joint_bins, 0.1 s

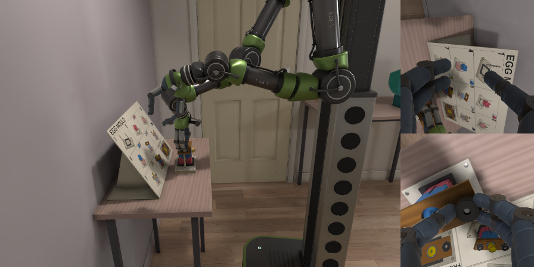R joints -36 27 50 -27 -106 -43, 495 27 915, 1 1 -100, 19 98 1, 20, tips 0 -21 145, 12 15 147, -12 17 146. L joints 9 -20 127 15 -35 163, 508 269 1124, 55 4 -83, 83 -3 55, 39, tips 0 29 146, 12 -27 147, -12 -27 147. Torso joints 829. Camera 243 1057 1362, 16 -92 -35, -99 -16 -4

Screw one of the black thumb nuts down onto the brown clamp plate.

133 132 121 153 124 168 10 128 128 128 128 128 128 128 128 128 128 128 128 128 128 128 79 128 128 128 128 128 128 128 128 128 128
